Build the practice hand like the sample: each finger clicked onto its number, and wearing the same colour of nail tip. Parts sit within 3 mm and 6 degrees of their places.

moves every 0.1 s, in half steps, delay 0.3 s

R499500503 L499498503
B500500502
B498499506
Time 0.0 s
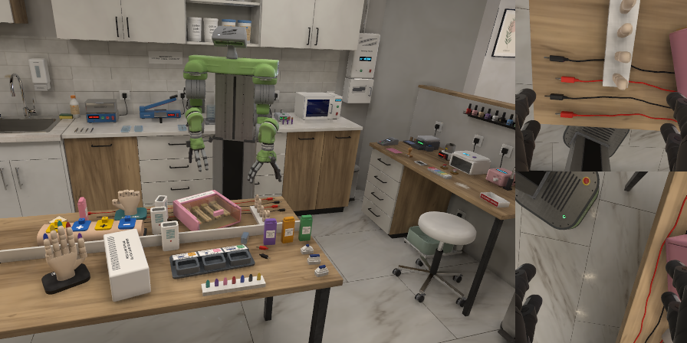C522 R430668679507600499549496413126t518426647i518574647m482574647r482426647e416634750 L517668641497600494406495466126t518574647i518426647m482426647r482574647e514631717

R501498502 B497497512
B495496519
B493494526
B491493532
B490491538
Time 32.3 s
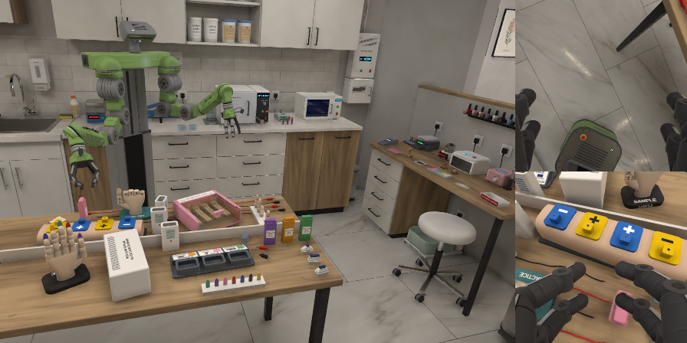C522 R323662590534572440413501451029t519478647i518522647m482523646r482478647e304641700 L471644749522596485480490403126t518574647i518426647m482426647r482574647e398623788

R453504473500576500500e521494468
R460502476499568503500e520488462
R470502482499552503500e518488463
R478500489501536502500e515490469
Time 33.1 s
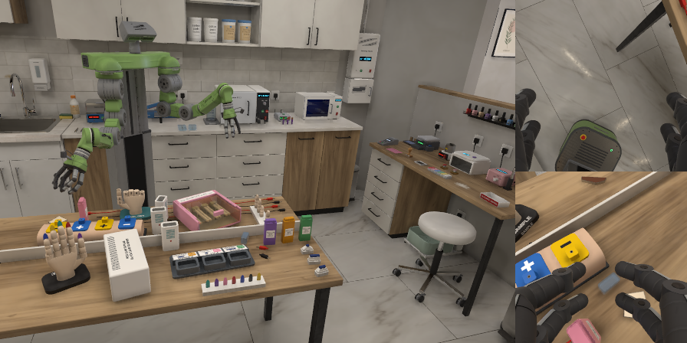C522 R305663580472572436408500540029t519478647i518522647m482523646r482478647e310639694 L471644749522596485480490403126t518574647i518426647m482426647r482574647e398624788

hold
B504502506
B512505517
B522509531
B530513543
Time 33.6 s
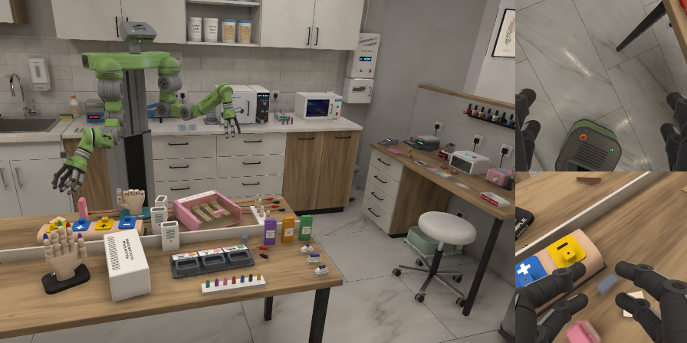C522 R305664580471572437409500542029t519478647i518522647m482523646r482478647e311639693 L471644749522596485480490403126t518574647i518426647m482426647r482574647e398624788

B537517554
B544521563
B549524570
B552526576
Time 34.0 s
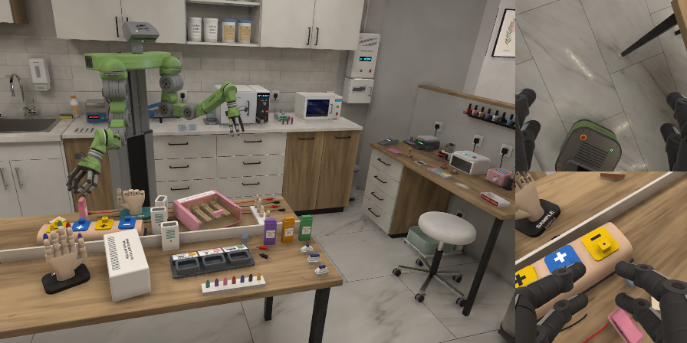C522 R327664577477572435406500534029t519478647i518522647m482523646r482478647e325639690 L479643759524596487488490401126t518574647i518426647m482426647r482574647e405624792

B554527580
B555527582
B555527581
B552526578
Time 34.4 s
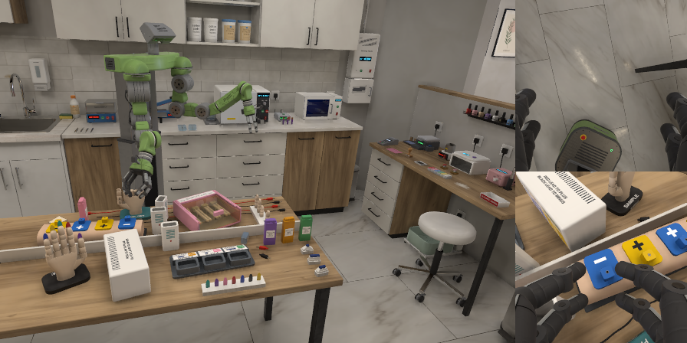C522 R388664578489572431401500515029t519478647i518522647m482523646r482478647e363639689 L502644786526596492507490401126t518574647i518426647m482426647r482574647e422624804

B549524573
B545521566
B539518557
B532515546
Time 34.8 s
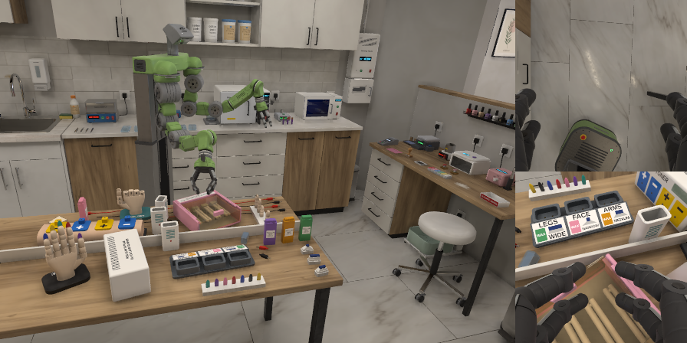C522 R457664595505572431400500492029t519478647i518522647m482523646r482478647e407639697 L520644824527596498530490405126t518574647i518426647m482426647r482574647e437624823

B524511534
B515506522
B506502510
hold
